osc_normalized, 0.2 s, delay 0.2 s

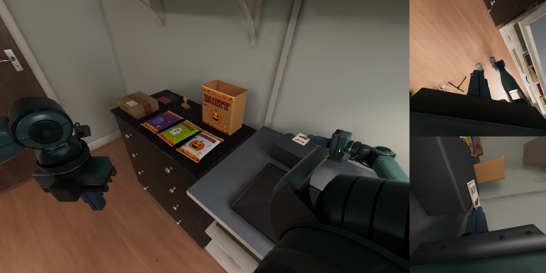R 262 -745 919, 98 2 -20, 19 1 98, 0. L 405 -11 1019, 0 -1 -100, -63 -78 1, 0. Base. Head -39 38. Camera 96 -54 1366, 61 -50 -61, -63 -78 0

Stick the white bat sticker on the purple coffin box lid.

[-0.016, 0.072, 0.173, 0.001, 0.000, 0.012, 1.00, 0.000, 0.000, 0.000, 0.000, 0.000, 0.000, 0.91, 0.000, 0.000, 0.000, 0.000, 0.000]
